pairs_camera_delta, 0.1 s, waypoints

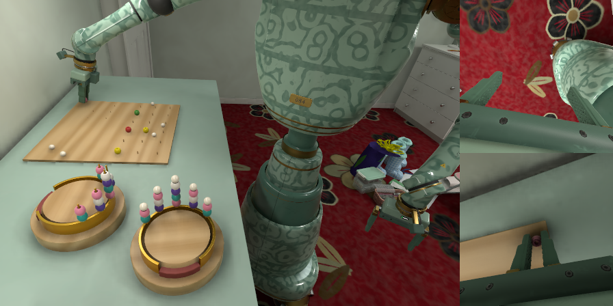R -546 -206 973, -33 77 54, -3 -58 81, 17. L 488 256 798, -7 81 58, -85 -36 40, 110. Base. Camera 1282, 8 -81 -57

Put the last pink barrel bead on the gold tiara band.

R: position x=+2 y=-6 z=-7 rotation rx=+0.0 ry=+0.0 rz=-0.1 grip=-17 | L: position x=+0 y=-1 z=+0 rotation rx=-0.6 ry=-0.4 rz=+0.3 | base forward=+0 left=+0 turn_left=+0.0
